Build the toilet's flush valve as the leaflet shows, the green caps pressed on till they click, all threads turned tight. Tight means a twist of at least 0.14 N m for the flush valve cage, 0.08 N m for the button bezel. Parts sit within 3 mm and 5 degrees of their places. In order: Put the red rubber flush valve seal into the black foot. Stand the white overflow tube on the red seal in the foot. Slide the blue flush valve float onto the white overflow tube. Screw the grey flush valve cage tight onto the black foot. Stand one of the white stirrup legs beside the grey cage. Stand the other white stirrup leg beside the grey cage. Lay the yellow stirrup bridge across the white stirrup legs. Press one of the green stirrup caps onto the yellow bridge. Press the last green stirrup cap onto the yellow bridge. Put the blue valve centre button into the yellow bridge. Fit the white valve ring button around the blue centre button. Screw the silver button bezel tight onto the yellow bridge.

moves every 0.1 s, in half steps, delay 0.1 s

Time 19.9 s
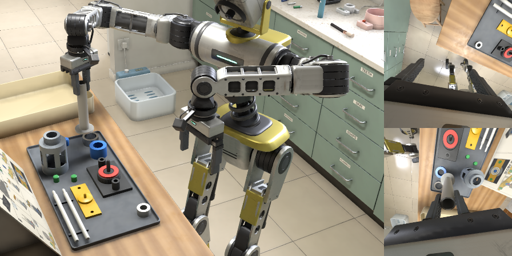C532 R432702619500600500440500420030e432666686 L517697528500600500438500578110e589639532

R568496408
R555508405
R540522415
R529530431
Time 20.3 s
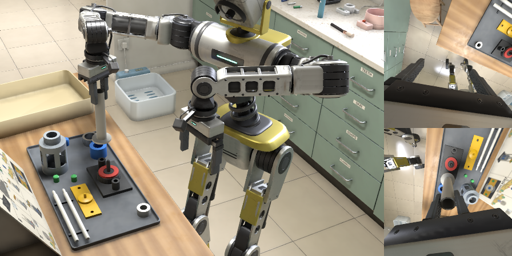C532 R446702600500600501440500420030e430665665 L517697528500600500438500578110e589639532

R518532455e503506459
R511528476e502504480
R505516491
hold
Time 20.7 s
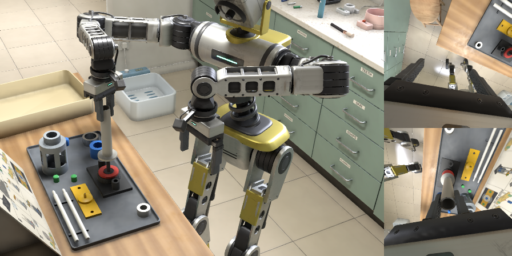C532 R450709591500600500440500420030e431666659 L517697528500600500438500578110e589639532

hold
hold
hold
R498508501
R498516501
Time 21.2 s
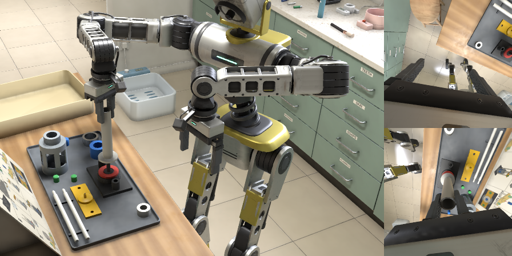C532 R450709591500600500440500420030e431667659 L517697528500600500438500578110e589639532

R498518501
R498520501
R500530500
R500538500
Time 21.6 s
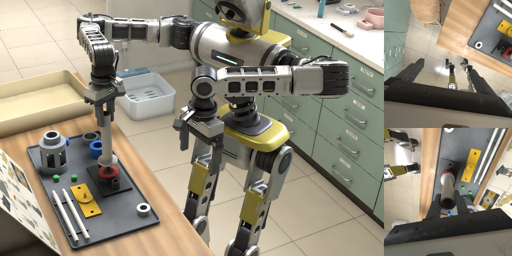C532 R450714591500600500440500420030e431669660 L517697528500600500438500578110e589639532

R500538500
R500534500
R500520500
R500508500
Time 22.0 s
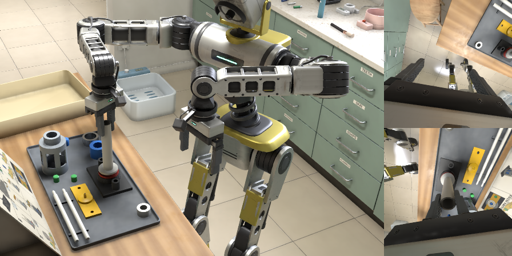C532 R450722591500600500440500420030e430672660 L517697528500600500438500578110e589639532

hold
hold
R500502500498500501517
hold
hold
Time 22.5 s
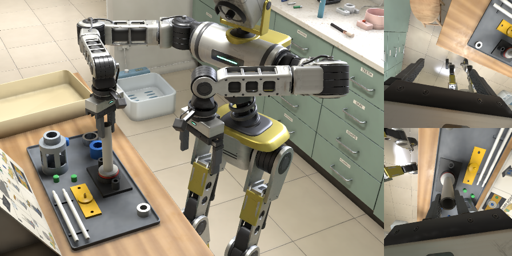C532 R450722591499600500440499420048e430672661 L517697528500600500438500578110e589639532

hold
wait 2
R500480500
R500460500
R498454501500498497500
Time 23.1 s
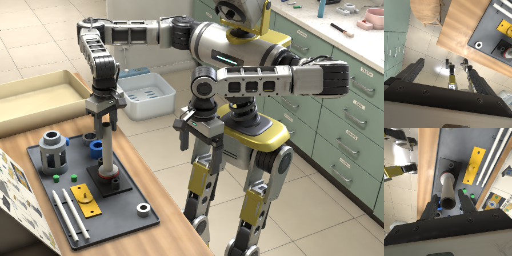C532 R449719591499600499440499420047e430670660 L517697528500600500438500578110e589639532

R495458504499498496500
R480468513494498489500
R464478526491496482500
R449492543486492473500
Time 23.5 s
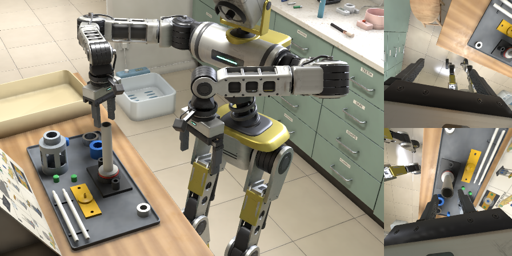C532 R447711593506600497442501419047e430669666 L517697528500600500438500578110e589639532

R441506554482490468522
R447532562477488462500
R465556566476488457500
R485576565476486453500
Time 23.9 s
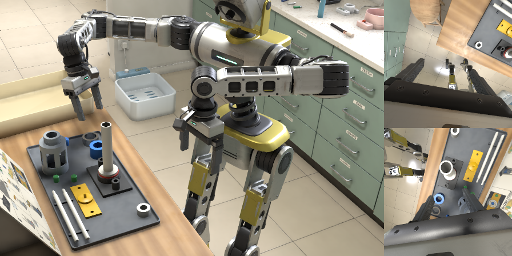C532 R435715605532593484449503414069e432675687 L517697528500600500438500578110e589639532

R504584563474486451500e519522559
R516586559474486451500
R521584552474486454500
R518580539480488465500
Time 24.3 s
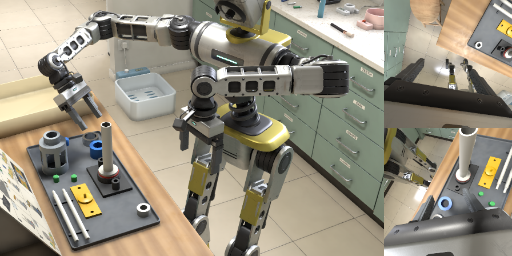C532 R437733619565571473459503409069e435681696 L517697528500600500438500578110e589639532

R513572526487492477500
R507556512493496488500
R504540505
R503522500
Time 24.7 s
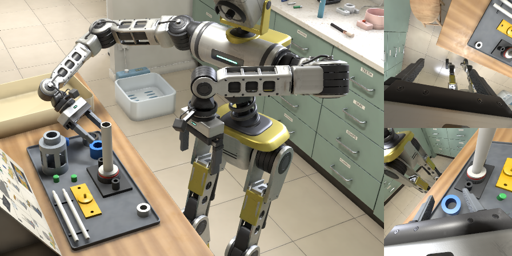C532 R439747624576557470463500407069e436687694 L517697528500600500438500578110e589639532

R500508500
hold
hold
R499512498
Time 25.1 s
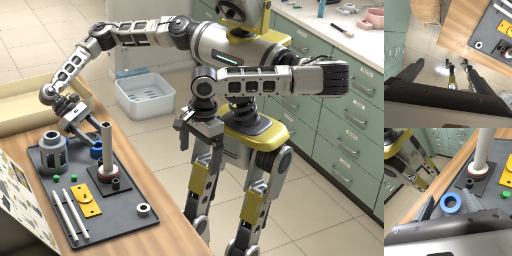C532 R439749624576557470463500407069e435687693 L517697528500600500438500578110e589639532

R499526498
R499536498
R497538500
R497534500
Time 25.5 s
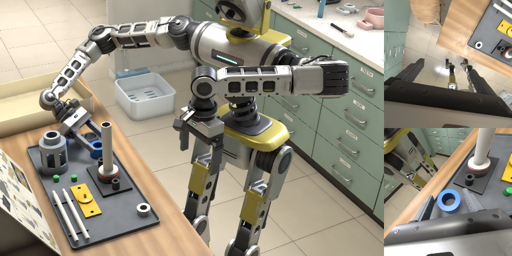C532 R439756624576557470463500407069e435691690 L517697528500600500438500578110e589639532

R500526500
R502516499
hold
hold
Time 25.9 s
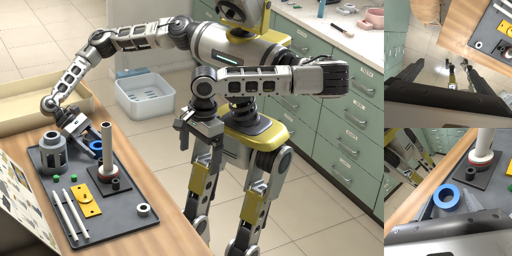C532 R439760623576557470463500407069e435692689 L517697528500600500438500578110e589639532

R500498500500500500482
hold
hold
R500500500
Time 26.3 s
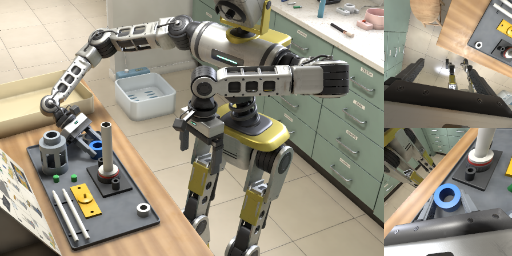C532 R439760623576557470463500407054e435692689 L517697528500600500438500578110e589639532

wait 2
R500478500
R501454502
R503428500500502500500
R509410498500506500500
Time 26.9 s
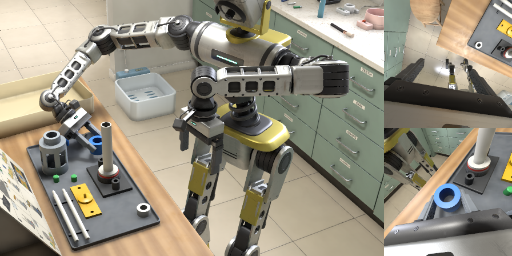C532 R439750624576557470463500407054e436688693 L517697528500600500438500578110e589639532

R518394496500508500500
R528384496499510498500
R533382490499514498500
R532384480499514498500
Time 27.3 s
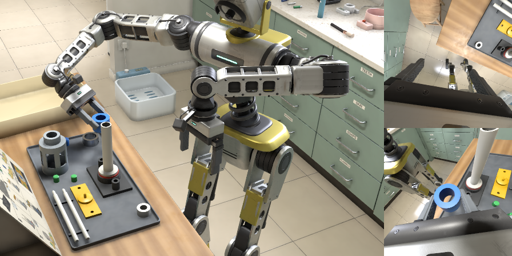C532 R444726622573558463455500411054e439679704 L517697528500600500438500578110e589639532

R527388463499514498500
R521396443500516500500
R517422418500520500500e481494466
R513450400499524498500e476498450
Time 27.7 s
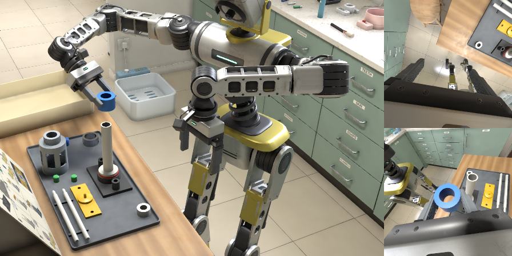C532 R449704610568558454444500417054e438675702 L517697528500600500438500578110e589639532

R510482403499522498500
R507506415499520498500
R504520441499516498500
R502524468500510500500
